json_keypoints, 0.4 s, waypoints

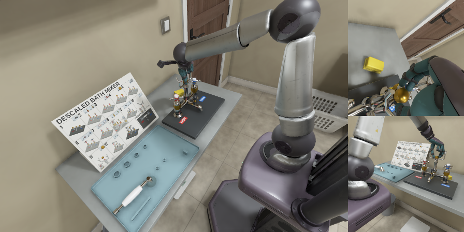R 586 -107 1028, -7 -13 -99, 68 -73 5, 28, tips 14 26 124, 24 68 125, 7 69 125, -10 41 57, -21 40 52. Base. Camera 121 470 1504, 50 -50 -71, -76 -64 -9
{"arm": {"points": [594.2, -91.6, 1146.7, 570.0, -89.9, 1026.7, 602.5, -125.0, 1029.3], "thumb": [13.7, 25.6, 123.9], "index": [24.4, 68.2, 125.5], "middle": [6.8, 68.9, 125.4], "ring": [-9.8, 40.8, 57.3], "little": [-21.4, 40.2, 51.9]}, "base": [0.0, 0.0, 0.000]}

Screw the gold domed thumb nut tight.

{"arm": {"points": [582.9, -89.6, 1145.7, 561.4, -102.3, 1025.9, 608.2, -112.2, 1028.1], "thumb": [14.0, 26.2, 123.8], "index": [23.3, 68.5, 125.4], "middle": [6.7, 68.3, 125.2], "ring": [-9.8, 40.3, 63.1], "little": [-21.6, 39.1, 56.4]}}
